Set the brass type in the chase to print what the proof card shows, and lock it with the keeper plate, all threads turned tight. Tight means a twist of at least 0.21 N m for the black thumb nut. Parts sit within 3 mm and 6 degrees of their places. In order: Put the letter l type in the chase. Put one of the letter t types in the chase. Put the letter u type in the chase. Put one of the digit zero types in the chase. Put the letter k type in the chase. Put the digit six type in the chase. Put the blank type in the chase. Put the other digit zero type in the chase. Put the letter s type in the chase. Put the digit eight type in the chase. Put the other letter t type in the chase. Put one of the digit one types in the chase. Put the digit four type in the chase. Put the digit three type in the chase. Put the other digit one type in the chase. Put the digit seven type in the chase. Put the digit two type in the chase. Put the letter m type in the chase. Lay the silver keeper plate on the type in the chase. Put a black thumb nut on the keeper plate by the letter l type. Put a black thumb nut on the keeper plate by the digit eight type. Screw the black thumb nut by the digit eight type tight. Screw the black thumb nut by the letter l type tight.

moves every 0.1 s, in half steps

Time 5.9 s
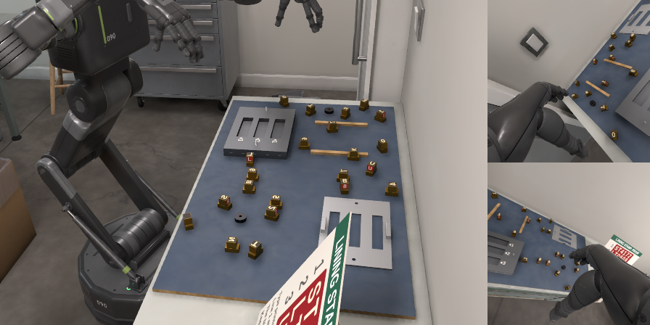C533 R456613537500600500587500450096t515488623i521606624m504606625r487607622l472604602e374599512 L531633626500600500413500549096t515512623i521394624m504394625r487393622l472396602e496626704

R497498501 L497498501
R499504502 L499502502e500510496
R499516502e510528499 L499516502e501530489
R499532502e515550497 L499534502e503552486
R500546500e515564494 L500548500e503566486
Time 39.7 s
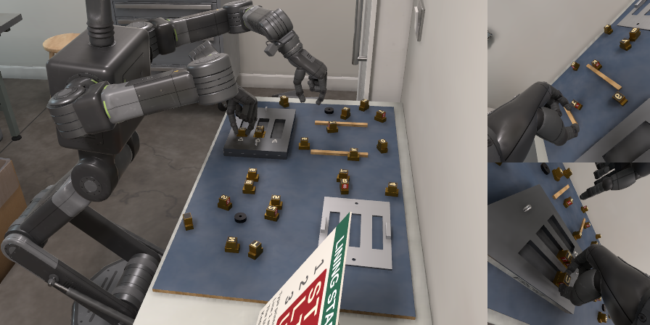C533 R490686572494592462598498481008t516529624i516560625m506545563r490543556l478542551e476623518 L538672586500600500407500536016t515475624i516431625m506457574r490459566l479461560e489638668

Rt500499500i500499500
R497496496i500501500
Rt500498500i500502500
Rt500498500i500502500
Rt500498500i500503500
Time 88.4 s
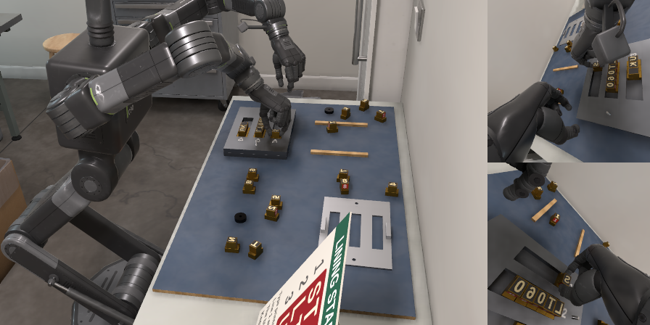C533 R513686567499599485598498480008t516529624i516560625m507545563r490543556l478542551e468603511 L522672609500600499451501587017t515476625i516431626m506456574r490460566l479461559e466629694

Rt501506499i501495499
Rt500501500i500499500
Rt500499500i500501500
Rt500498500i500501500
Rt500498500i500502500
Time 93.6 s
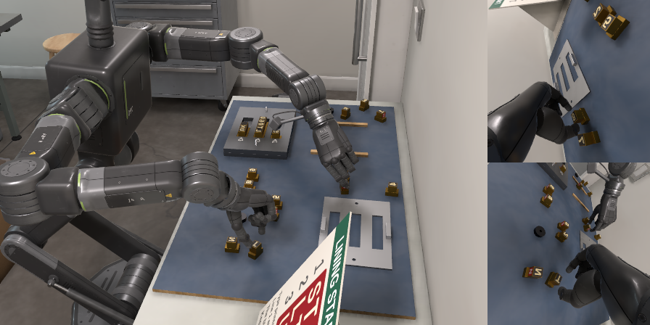C533 R496682458522596485558500582017t515524624i515569625m506544574r490540566l479539559e397635439 L550687511550587499503499600015t515474625i515432626m506456574r490460566l479461559e494640605

L496510503t500497500i500503500
L498502504t500494500i500506500
Li500506500
Lt500495500i501507500
L499498502t500499500i501507500
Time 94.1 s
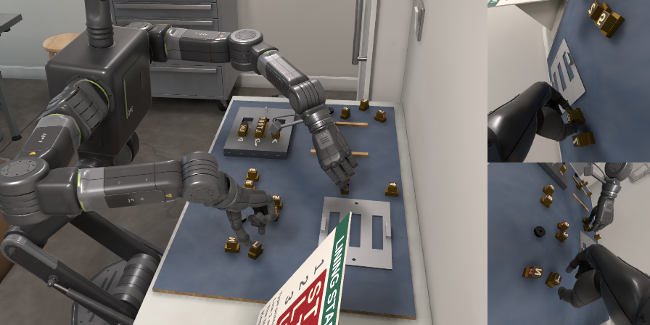C533 R496682458522596485558500582017t515524624i515569625m506544574r490540566l479539559e397635439 L550689511550587499503499600008t515470625i515437626m506456574r490460566l479461559e494641605

Lt500497499i501504499
Lt501492497i501507497m500500498r500500498l500500499
Lt501486496i501510496m500500497r500500497l500500497
Li501511496l501500497
Lm500500497r500500497
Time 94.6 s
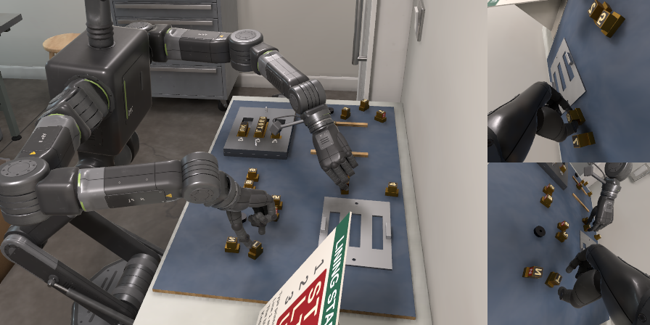C533 R496682458522596485558500582017t515524624i515569625m506544574r490540566l479539559e397635439 L550690511550587499503499600006t515469624i515439625m506456572r490460564l479461557e494641605

Lm500500497r500500497l501499498
Lm500500497l500500498
Lm500500497r500500497l500500498
Lm500500497r500500497l500500498
hold
Lm500500497r500499497l500499498
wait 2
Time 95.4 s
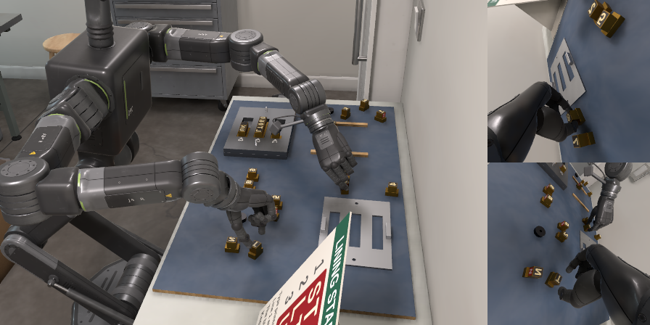C533 R496682458522596485558500582017t515524624i515569625m506544574r490540566l479539559e397635439 L550689511550587499503499600007t515469624i515439625m507456566r491460558l479460552e494641605

L496496503m500499497r499499499l500499499
hold
hold
L499484502r500499499l500499499
L499468502
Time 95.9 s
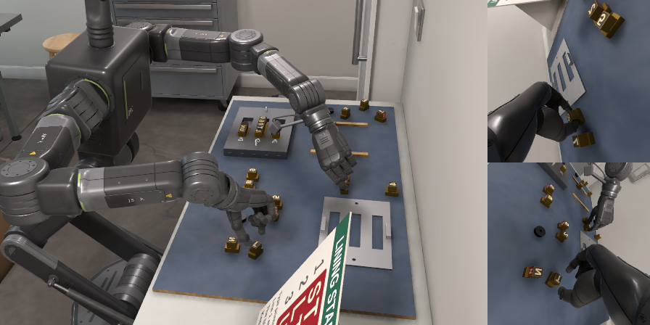C533 R496683458522596485558500582017t515524624i515569625m506544574r490540566l479539559e397635439 L550689511550587499503499600007t515469624i515439625m507455562r490458557l478458551e494641605

L496452503
L494444506498502499500
L488444523498512499500
L476454544496524498500e514482562
L462472577494540494500e520504609
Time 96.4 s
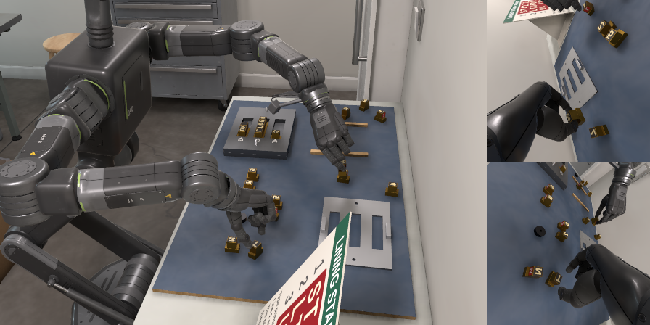C533 R496683458522596485558500582017t515524624i515569625m506544574r490540566l479539559e397635439 L547676514551586493512501599007t515469624i515439625m507455562r490458556l478458551e496635612

L448490604492556493500e516532638
R498498504 L440502622489566494500e504558643
L437498628489570496500e489564633
L436500631488572498500e478566616
L437500629487574500500e474558595
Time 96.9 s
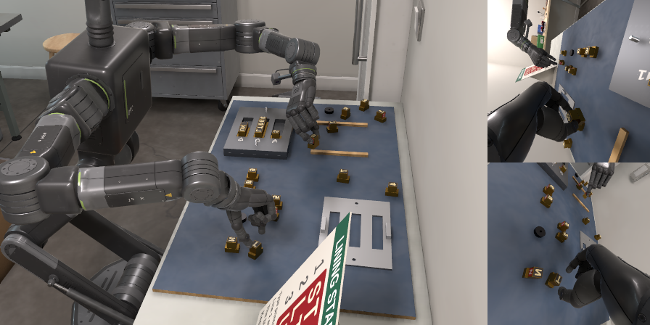C533 R496682458522596485558500582017t515524624i515569625m506544574r490540566l479539559e397635439 L532675543541581459564507577007t515469624i515439625m507455562r490458556l478458551e496648648

L437500628486574501500e471546578
L438502626487574502500e474536561
L438500626486574504500e477524547
L441500625487572507500e481516535
L444500620489570508500e484510525
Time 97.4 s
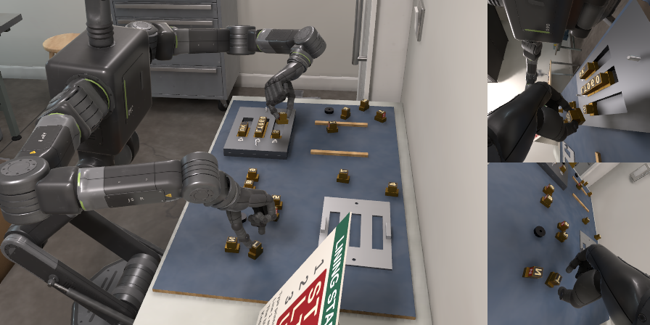C533 R496682458522596485558500582017t515524624i515569625m506544574r490540566l479539559e397635439 L517675572508575434595513527007t515469624i515439625m507455562r490458556l478458551e489656665

L447502610492566507500e489508517
L460508583494550506500e493508510
L472514555497534505500e495510504
L485510528498518504500e499506502
L494504511
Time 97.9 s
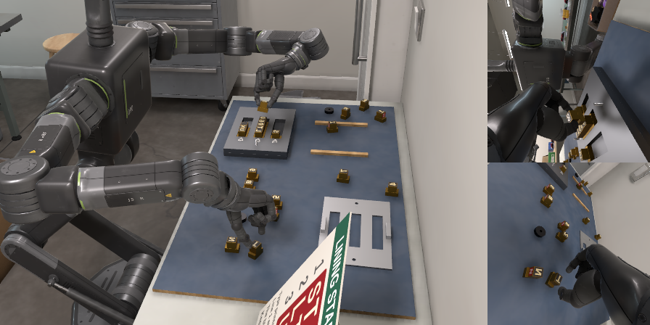C533 R496683458522596485558500582017t515524624i515569625m506544574r490540566l479539559e397635439 L505677594474570433597518481007t515469624i515439625m507455562r490458556l478458551e487658669

hold
hold
hold
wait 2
L498500504
hold
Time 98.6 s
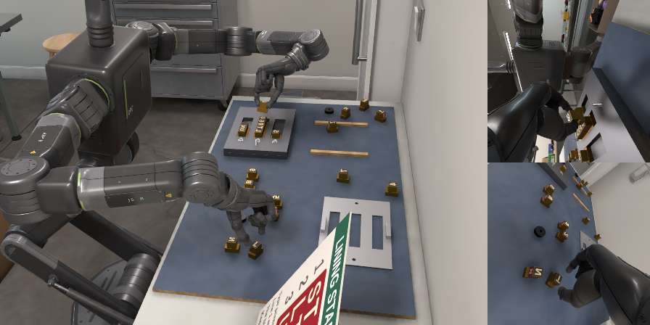C533 R496683458522596485558500582017t515524624i515569625m506544574r490540566l479539559e397635439 L505678595474570433596518481007t515469624i515439625m507455562r490458556l478458551e487659669

hold
hold
R499508506 L501502503
R500518509499502502500 L503506504500498500500
R501526507 L502514501
R500524504 L500518500
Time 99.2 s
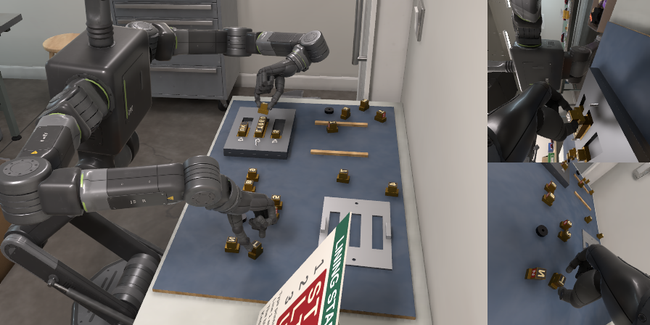C533 R496686459521597485559501581017t515524624i515569625m506544574r490540566l479539559e398635439 L506679595474570433597518482007t515469624i515439625m507455562r490458556l478458551e486659669

R499518502 L497516496
R497510501t500502500i500498500 L497510494
R497502501t500504500i500495500 L497510496
L497512501501500498500
R498498504t500504500i500495500 L500508500503500495500
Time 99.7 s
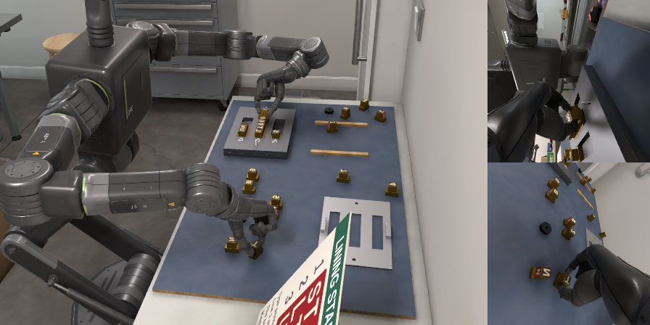C533 R496689459521597485559500581013t515527624i515566625m506544574r490540566l479539559e398636439 L506683593474570433597518482007t515469624i515439625m507455562r490458556l478458551e486661668

Rt500503500i500495500 L503502499506502489500
R499498502t500501500i500495500 L496500498509502480500
Rt500499500i500495500 L492504498512502470500
Rt500498500 L492504498513500475500
Rt501505499i501496499 L494504499517500486500
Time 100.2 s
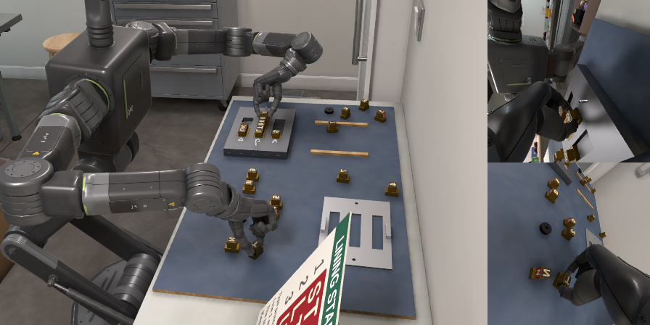C533 R496689459521597485559500581010t515527624i515561626m506544574r490540566l479539559e398636439 L505685593487579440598502481007t515468624i515438626m507455562r490458556l478458551e486659669

Rt501510498i501492497m500500497r500500497l500501498 L494504499515500494500
Rt501513497i502489496l501500497 L496500500511500497500e505488496
Rm500500497r500500497l501501497 L497498501
Rm500500497r500500497l501501498
Rm500500497r500500497l501500498
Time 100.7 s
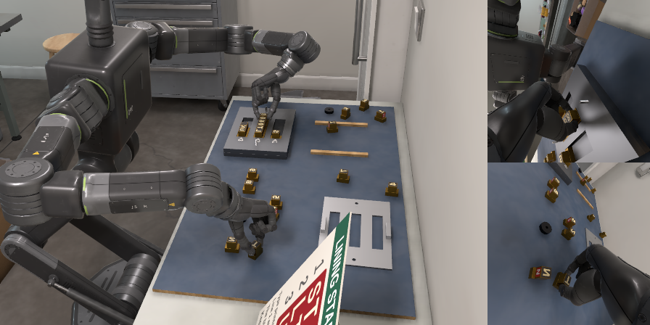C533 R496689459521597485559500581008t515529624i516559625m506544571r490540563l479540556e398636439 L505686592490584447598501482007t515468624i515438625m507455562r490458556l478458551e487657668

Rm500500497r500500497l500500498
hold
Rm500500497r500500497l500500498
hold
R498496504m500500497l500501498 Lt502489497r500499500
Rm500500497r500501498l500501498
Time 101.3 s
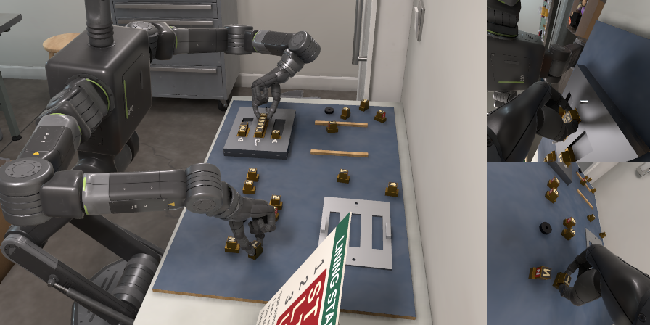C533 R496689459521597485559500581008t515529624i516559625m506544566r490540558l479540553e398636439 L505686592490584447598501482007t515468624i515438625m507455562r490458556l478458551e487657668

hold
hold
R496484503m500501499r499502499l500501499 Lt501494498i501506498
R496470503 Lt499500500i500500501
R499452502 Lt500501500i500499500
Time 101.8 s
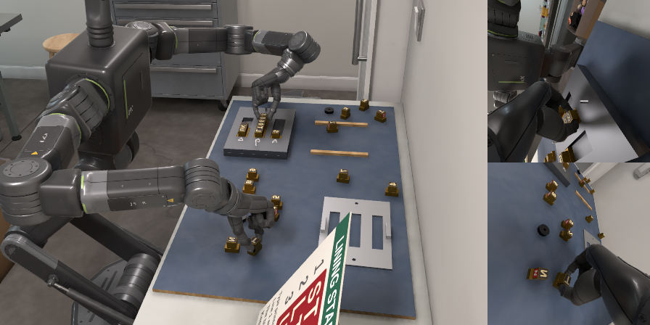C533 R496686459521597485559500581008t515529624i516559625m506545563r490542556l478542551e398636439 L505686592490584447598501482009t516470625i515437626m507455562r490457556l478458551e487657668

R499442506500498500500 L498492504t500501500i500498500
R502444522500490500500 L499474502t500502500i500498499
R504454543499480502500e522474505 L501460503500498500500t500499500i500501500
R509472575500464504500 L512468502500488500500t500504500i500496500m500500501
R514486601497450505500 L530488503500472500500t500505500i500495500m500500502r500500503l500501501
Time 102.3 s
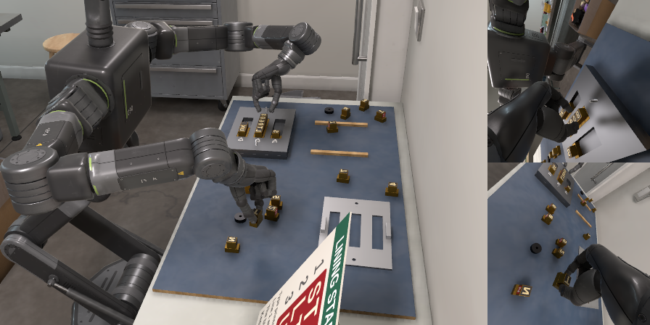C533 R498675470522597489541501591008t515529624i516559625m506545563r490542556l478542551e403630440 L507680592493584447599501488012t516472625i515435626m507455563r490457556l478458551e488655668

R515496620496442507500 L556498505500448500500m500502507r500501504l501502505
R515496627497438505500e592466527 L577498505502428501500m500503508r500502507l500502504e485492528
R514498628497438505500e599466536 L590498506503416499500m500502508l501502506e484488530
R515496627495438504500e605472546 L594498503501410498500m500500502r499500503e485490528
R515498627494436503500e610478557 L598498501501408498500m500500502r500500502l501501504e486494522
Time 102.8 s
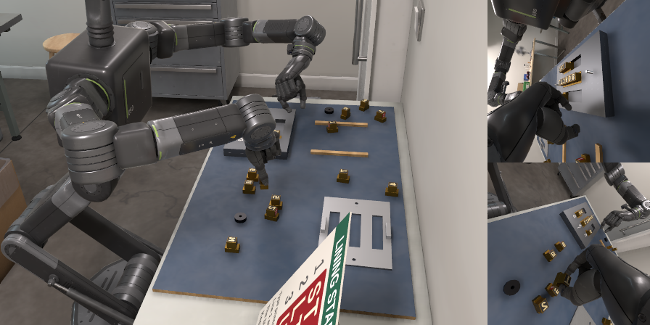C533 R502675503521598496486507599008t515529624i516559625m506545563r490542556l478542551e427622447 L530681593528585456584501554017t515476625i515431626m507457571r490459563l479461557e484653674

R515498627494436503500e610482569 L600496500501408498500m500500502r500500502l500500502e492492514
R515498627495438502500e609486580 L600496500501408498500r500501502e499488506
R515498627495438502500e605490591 L599498497500408500500l500500501e504484497
R515496627495438502500e599492604 L600496495500408500500m499499501r500501501
R515496624494438499500e591498613 L600496495501408498500
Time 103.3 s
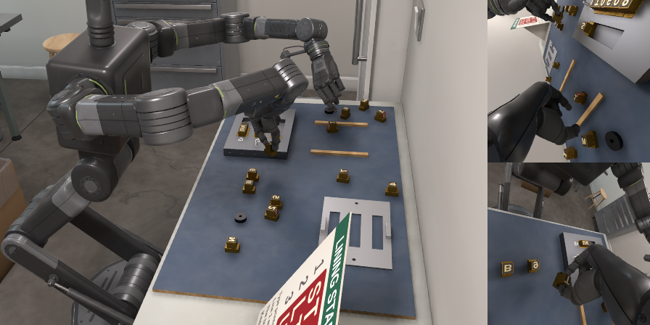C533 R507675538519598502434511574008t515529624i516559625m506545563r490542556l478542551e456618470 L559681594549587492516500599017t515476625i515431626m506457574r490460566l479461560e485649674

R514498626494438499500e584506625 L603496495501408498500
R515496624495438497500e573504638 L604494493501410498500
R513498619495440497500e559506643 L601496494501414498500
R511498610496444495500e543508639 L594496494499418497500
R506506585496458495500 L571502495499436497500
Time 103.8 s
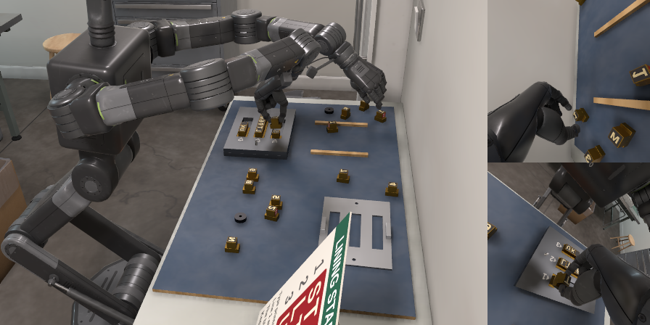C533 R512675569518598508405515528008t515529624i516559625m506545563r490542556l478542551e473620505 L585681595540587528442500582017t515476625i515431626m506457574r490460566l479461560e494642656

R504512555497472496500 L546508495502458496500
R503508524499486497500 L522506496504478497500
hold
R496498498
Rt502512497r500501500
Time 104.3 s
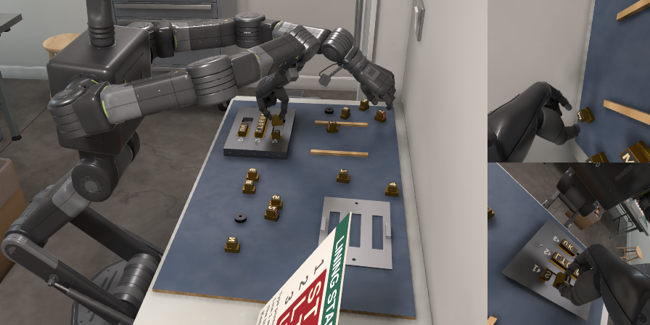C533 R512677574518598509403517519008t515529624i516559625m506545563r490542556l478542551e475622515 L589682595536587535431499573017t515476625i515431626m506457574r490460566l479461560e497642646

hold
hold
R498498495 L497498496
R499498493 L497496494
hold
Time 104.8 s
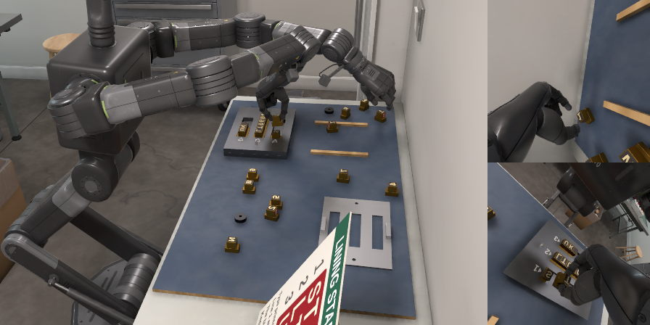C533 R513677574519598509403517519008t515529624i516559625m506545563r490543556l478542551e475622514 L589683594536586535432499573017t515476625i515431626m506457574r490460566l479461560e497642646

hold
hold
R496514500496498503500e505526507 L499508502498504499500
R496528500495494504500e509546512 L499518502498506499500
R497530501e507540508 L499526502
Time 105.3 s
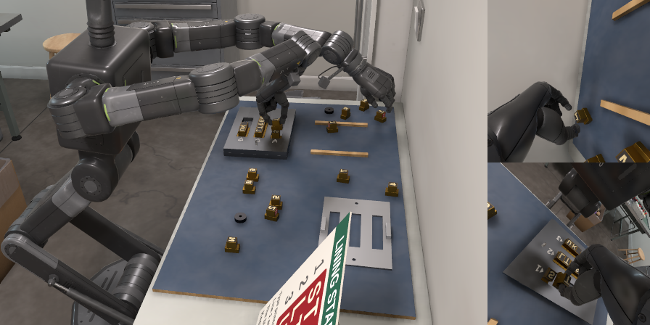C533 R512682574516598507403515517008t515529624i516559625m506545563r490543556l478542551e476627515 L590685595537587533433500575017t515476625i515431626m506457574r490460566l479461560e496643647

R498518499e502522501 L498526499500502500500
R495508497500500500500e503518499 L496520498
R493502496500500504500e503520504 L496508498t500497500i500503500
R497502496502500517500e505526525 Lt500494500i500505500
R505504496505500528500 Li500505500
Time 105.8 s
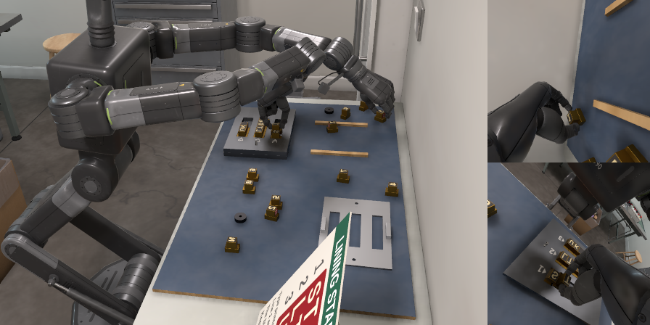C533 R512684574511599508402510517008t515529624i516559625m506545563r490543556l478542551e477633517 L590689594538587533434500575014t516474625i516433626m506457574r490460566l479461560e496645647

R504506497505500523500 Lt500495500i500506500
R500506496502500513500 L496498498t499498500i500506500
R498502492 Lt499500500i500506500
R497500489
Lt501494498i501505498
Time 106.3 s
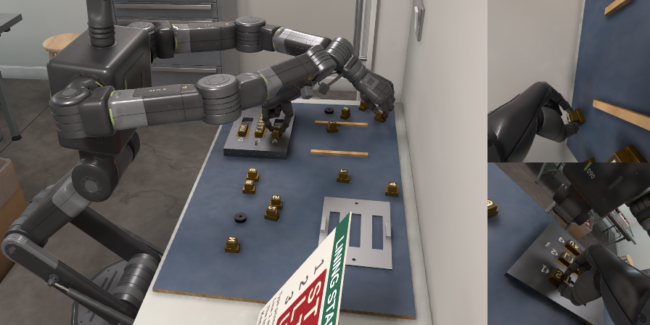C533 R513686572500600510401498517008t515529624i516559625m506545563r490543556l478542551e478637521 L590689594538587533434500575009t515472625i516439626m506457574r490460566l479461560e496645647

R497498496 Lt501488497i501508497m500500497r500500498l500499498
Lt502485496i502511496r500500497l501500497
hold
Lm500500497r500500497l501499497
Lm500500497r500500497l501500497
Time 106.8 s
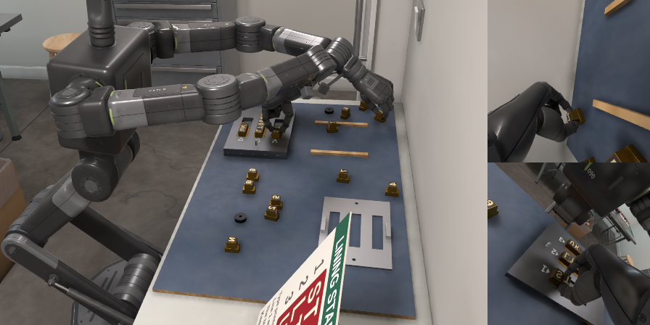C533 R513686572500600510401498517008t515529624i516559625m506545563r490543556l478542551e478637521 L590689595538587533434500575006t515469624i516439626m506456570r490460562l479460556e496645647

hold
R495498497 L496494498m501500497r500500497l500500498
hold
Lm500500497r500499497l500499498
R496496498 L496496498
Lm500500497l500499498
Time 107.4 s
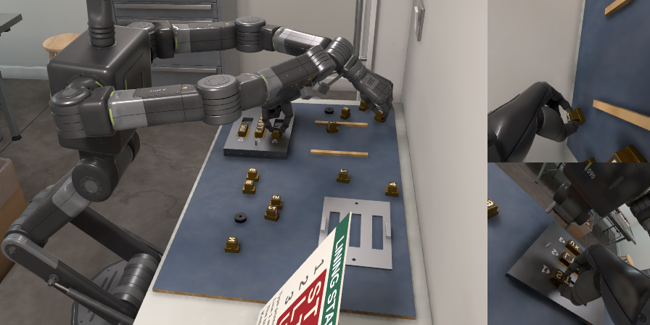C533 R513686572500600510401498517008t515529624i516559625m506545563r490543556l478542551e478637521 L590689594537587533434500575006t515469624i516439626m506456566r490460558l479460552e496645647

Rt501506499i501495499 L496490498
Rt499500500i500499500 L496478498m500499498r499499499
Rt500499500i500501500 L496460498
R496496498t500498500i500501500 L496446498
R496484498t501498500i500502500 L487440500498508499500r500498499l500499499
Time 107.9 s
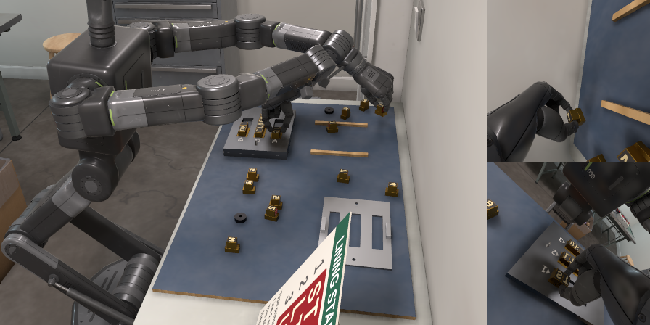C533 R513686572500600510401498517011t515527624i516561626m506545563r490543556l478542551e478637521 L590682594538587533434500575007t516469624i516439626m506455563r490459557l479459551e496642647

R496464498t500497500i499503500 L469442499498520499500
R498448492500508500500t500497500i499504500 L439454499499540497500
R501444482500522500500i500506500m500498503r500498503l500498504e496472473 L409472496498562495500
R504452463498542499500t500499500i500505500m500499503r500499503l500499503e494472440 L388490496496576495500
R508464443497564501500m500499507r500498507l501498506e486476404 L379496496493584496500
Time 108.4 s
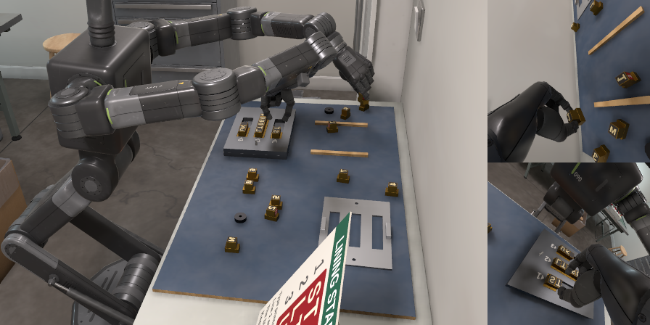C533 R513675570501600509404498528016t515524624i515566626m507544564r490542558l478541552e477630514 L576673594549586517464503593007t516469624i516439626m506455563r490457556l478458550e490642666

R511476426497582501500m500500506r500500504 L376498494493588496500
R514490419496592503500i500501500m500501505r500500504l500500503 L377500492492588498500
R514494419498594504500m500501503r500500502l500500502e457492379 L379500493491590500500
R514498419498596504500m500500502r500500502l500500502e445488384 L378500495491592500500
R514496419499596502500m500499503e437482393 L379498496492592502500
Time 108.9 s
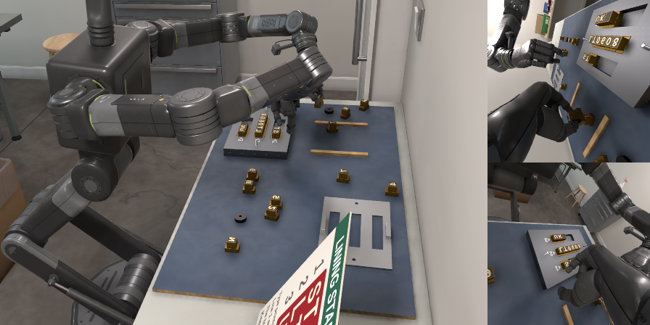C533 R518671548504600503459499591018t515524624i516569626m507544572r490541564l478540558e466627482 L540673591544583466548509587007t516469624i516439626m506455563r490457556l478458550e481651680

R514498419499594502500m500500502r500500501e436480408 L380498494494590503500
R514498419498594504500m500500502r500499501l501500501e432480420 L382498491493590505500
R514498419500596504500e432474433 L381500488493592505500e523512467
R515498422503592504500r500499501e439470449 L388500489494588506500
R516496424501588503500e441462461 L392498489496584507500
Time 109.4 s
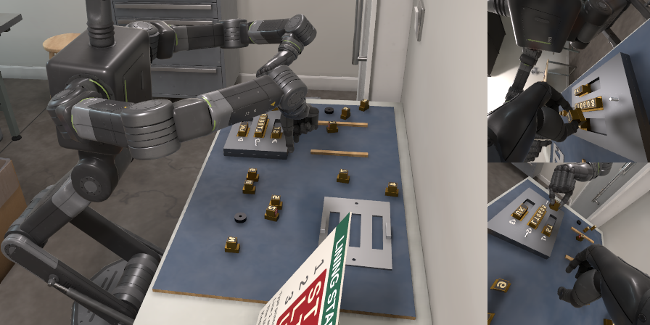C533 R522671527501600499543500590018t515524624i516569626m507544575r490540566l479539560e449620462 L508673588503581441596515524007t516469624i516439626m506455563r490457556l478458550e484655675

R511498438501574503500e454466475 L407508491498572508500
R508496456502554501500e468470487 L431520492499554506500
R504496475500534500500e482480495 L459524496500532504500
R501498489 L483512498499514502500
hold
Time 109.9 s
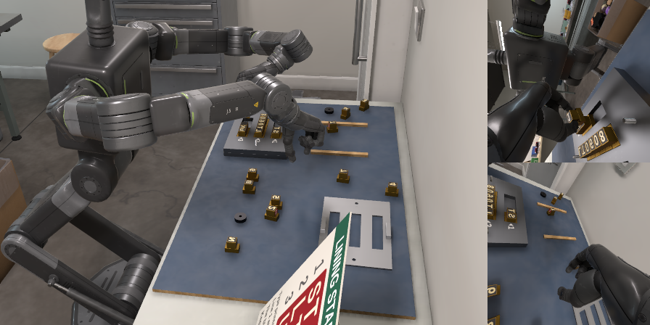C533 R524672516500600500577500563018t515524624i516569626m507544575r490540566l479539560e441614458 L492677587475579444597518483007t516469624i516439626m506455563r490457556l478458550e487658667

R497498501500500500500 L497498501
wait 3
R499496502
R500498504 L499500502
R500498504
hold
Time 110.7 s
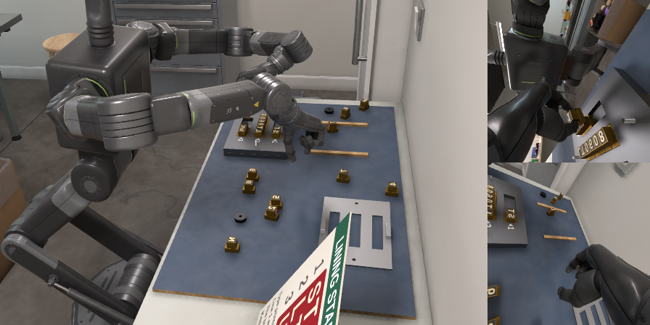C533 R524672517500600500577500563018t515524624i516569626m507544575r490540566l479539560e442614458 L492677587475579444597518483007t516469624i516439626m506455563r490457556l478458550e487658667

L499498502
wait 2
L500500504499502502500
L502506505496502503500
L501518503
L499526502
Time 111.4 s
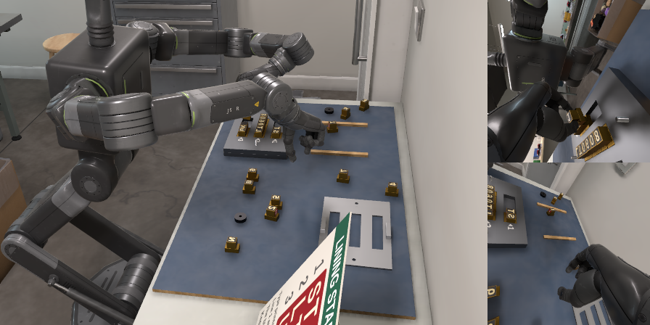C533 R524672517500600500577500563018t515524624i516569626m507544575r490540566l479539560e442614458 L493679587474578443596519482007t516469624i516439626m506455563r490457556l478458550e487660668

L497526501
L497518501
L500508500
L503502499498500495500
L498502499497500480500
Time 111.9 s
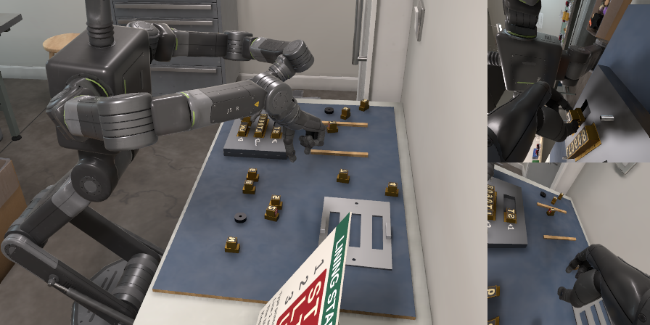C533 R524672517500600500577500563018t515524624i516569626m507544575r490540566l479539560e442614458 L493684587475578443597518482007t516469624i516439626m506455563r490457556l478458550e486662668

L491504500496500470500
L491506500496500478500t501489497m500500499
L492506498497500489500
L496504495
L496500495
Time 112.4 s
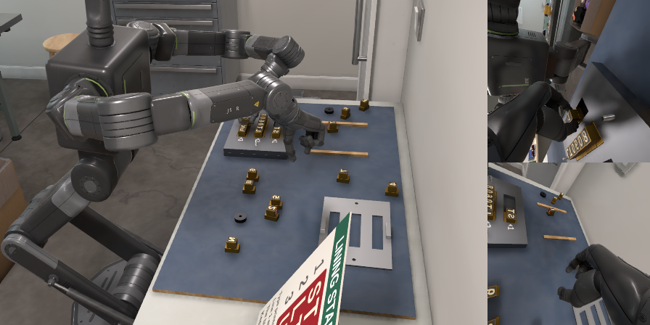C533 R524672517500600500577500563018t515524624i516569626m507544575r490540566l479539560e442614458 L492686587487579441598502481006t516468624i516439626m506455562r490457556l478458550e484662671

L496498495
hold
hold
hold
Lt501492498i501510497
Lt500497499i500503499
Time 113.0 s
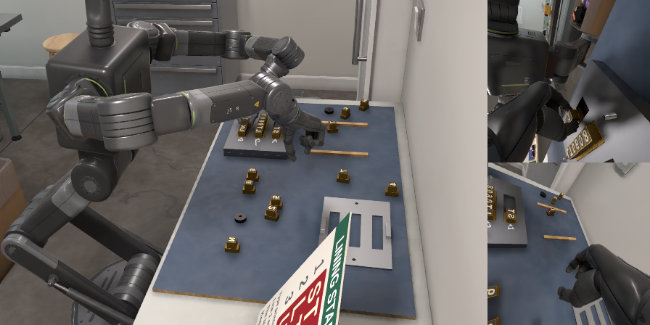C533 R524672517500600500577500563018t515524624i516569626m507544575r490540566l479539560e442614458 L492686586487579441598503481007t516469624i516439626m506455562r490457556l478458550e485662670

Lt500501500i500499500
Lt500501500i500498500
Lt500502500i500498500
Lt500502500i500498500
Lt500505500i500495500m500500502r500501501l500501501
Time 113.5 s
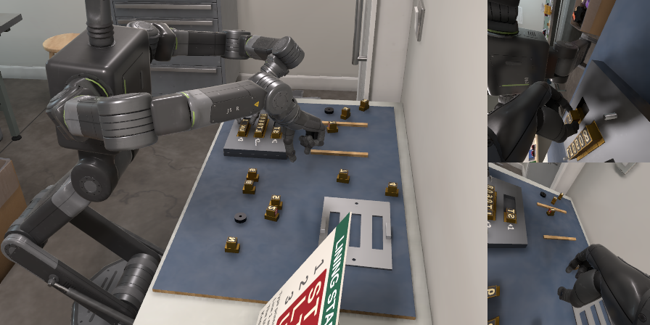C533 R524672517500600500577500563018t515524624i516569626m507544575r490540566l479539560e442614458 L492686586487579440598503481011t516471624i516436626m506455562r490457556l478458550e485662670

Lt500503500m500501506r500500503l501503503
Lt499502500i499497500m500502507r500501504l500501504
Lm500501507r500500505l500501503
Lm500500506r500502505l500500506
Lr500500504
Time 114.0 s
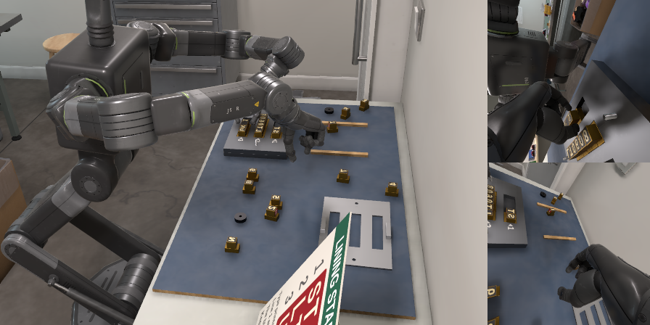C533 R524672517500600500577500563018t515524624i516569626m507544575r490540566l479539560e442614458 L492686586487579441598503481015t515475624i515431626m506457571r490458562l478460555e485662670

L497494501r500500502
L497474501m500500502r500500502
L497454501501498498500t500501500i500499500
L499446502505490498500e506468506
R500498500 L501448503510476499500r500501501e501462514
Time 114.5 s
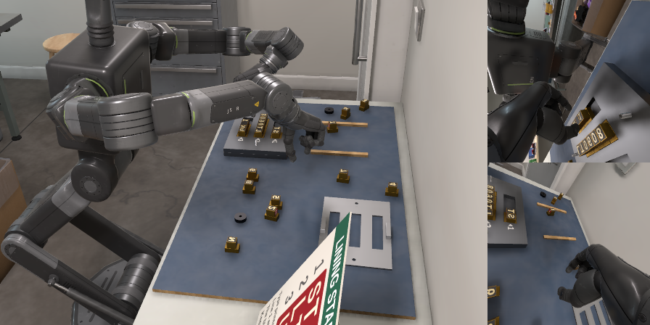C533 R524672517500600500577500563018t515524624i516569626m507544575r490540566l479539560e442614458 L492678586489580442599502484016t515475624i515431626m507457574r490459565l478460559e485658671

R513498498496494495500 L504456505519456499500
R532496495490488490500 L506466506525440500500
R559498489482480483500 L507480508529430505500
R582500483477474476500e544512533 L510490507530424507500
R596500479475470471500e548518537 L511496506529422514500
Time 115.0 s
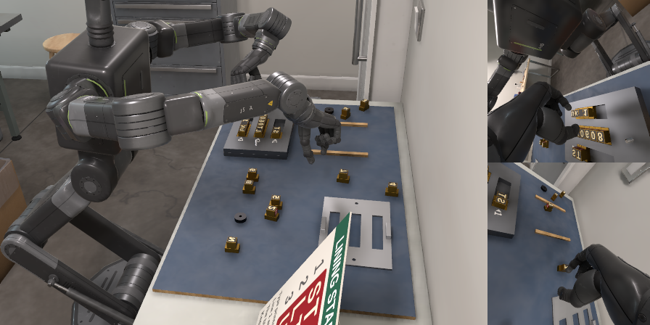C533 R537672514512599489568500573018t515524624i516569626m507544575r490540566l479539560e448616463 L495672588514592463592501538017t515475624i515430626m507457574r490460566l478460559e482649678

R601500477474466468500e548530537 L512496507527422517500e486470522
R602500476476466464500e549544536 L512498507525424521500e489472517
R602502476477466463500e546552536 L514496508523424521500
R598522474480466462500e545564538 L514498508518426526500
R590538476485470465500 L514496508512432525500
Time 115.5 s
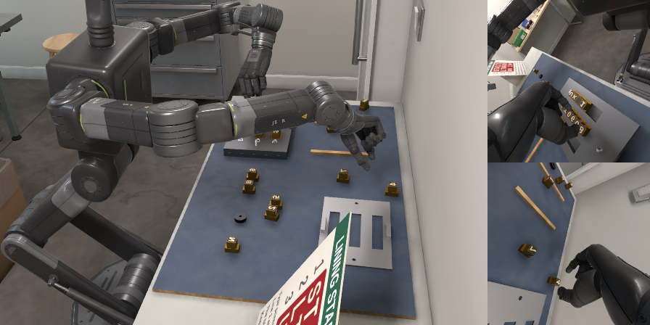C533 R565673507546586478542500591018t515524624i516569626m507544575r490540566l479539560e461628473 L499672591510599495546500589017t515475624i515430626m507457574r490460566l478460559e479643683

R571548479488478471500 L511496506507446520500
R544550485493484480500 L505498503505466512500
R520530493498492487500 L502498501503482506500
hold
hold
